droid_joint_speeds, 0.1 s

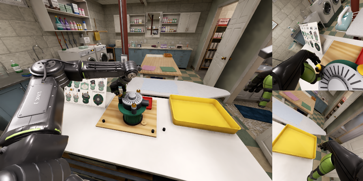R joints 118 44 -93 84 -96 82 -138, 578 -239 1209, -1 0 -100, 100 -4 -1, 96, tips 15 -12 123, 21 106 124, 4 106 125, -13 107 122, -28 104 102. L joints 120 50 -115 102 78 -108 125, 480 357 1079, 0 0 -100, -14 -99 0, 32, tips 15 -23 124, 24 -70 126, 7 -70 125, -10 -40 66, -22 -39 60. Torso joints 435. Base. Camera 103 42 1424, 74 39 -55, 47 -88 0

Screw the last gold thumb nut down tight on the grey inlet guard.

[0.00, 0.00, 0.00, 0.01, 0.00, 0.00, 0.01, 0.00, 0.000, 0.000, 0.000, 0.000, 0.000, 0.000, 0.000, 0.000, 0.000, 0.000, 0.000, 0.000, 0.000, 0.000, 0.000, -0.01, -0.57, -0.44, -1.03, 1.07, -0.34, 1.43, 0.66, 0.000, 0.000, 0.000, 0.000, 0.000, 0.000, 0.000, 0.000, 0.000, 0.000, 0.000, 0.000, 0.000, 0.000, 0.000, 0.004, 0.000, 0.000, 0.00]
